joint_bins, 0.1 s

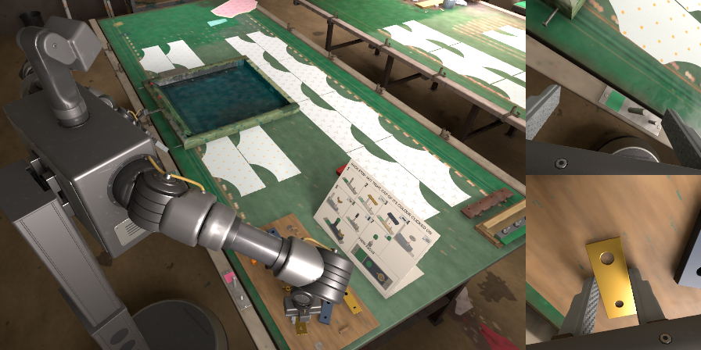R joints 56 59 -121 89 -29 -16 -113, 322 -475 780, 0 0 -100, 76 -65 0, 34. L joints 54 76 -101 113 -13 -25 -74, 429 427 939, 50 -18 -85, 0 -98 20, 110. Torso joints 916. Base. Camera -140 -758 1960, 51 50 -70, 69 -72 -1

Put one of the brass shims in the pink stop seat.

128 128 128 128 128 128 128 0 128 128 128 128 128 128 128 255 128 128 128 128
